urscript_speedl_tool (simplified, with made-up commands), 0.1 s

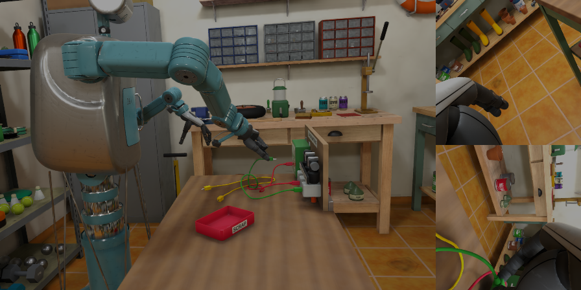R 152 285 1165, 61 77 -20, 30 1 95, 0, tips 15 36 124, 18 57 125, 7 45 63. L -117 284 1498, -11 99 -1, -99 -11 -4, 96, tips 15 12 123, 21 -106 124, 4 -106 125. Base. Camera 371, -1 20 98, 100 6 0

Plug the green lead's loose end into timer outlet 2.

right: speedl(in_tool([0.026, 0.018, 0.075, -0.30, -0.01, -0.40]), a=5)
right: rq_move(255)
right: set_thumb([0.013, -0.015, 0.001])
right: set_index([-0.006, 0.014, 0.006])
right: set_middle([0.000, 0.000, 0.000])
left: speedl(in_tool([0.000, 0.000, 0.000, 0.00, 0.00, 0.00]), a=5)
left: rq_move(0)
left: set_thumb([0.000, 0.000, 0.000])
left: set_index([0.000, 0.000, 0.000])
left: set_middle([0.000, 0.000, 0.000])
set_base([0.000, 0.000, 0.00])
